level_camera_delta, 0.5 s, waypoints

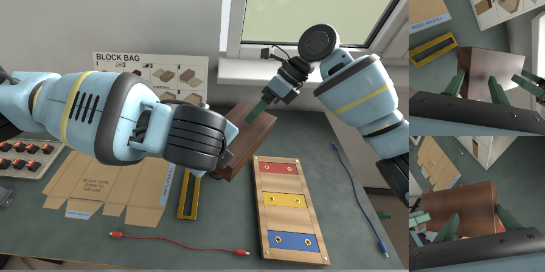R 144 349 390, -47 88 -6, 52 33 79, 80. L 31 350 262, 21 82 53, 64 -52 56, 53. Base. Head 0 49. Camera 563, 0 75 66, 100 0 0

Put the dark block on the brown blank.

R493499494498497502498 L503497505503500497498 B502522510
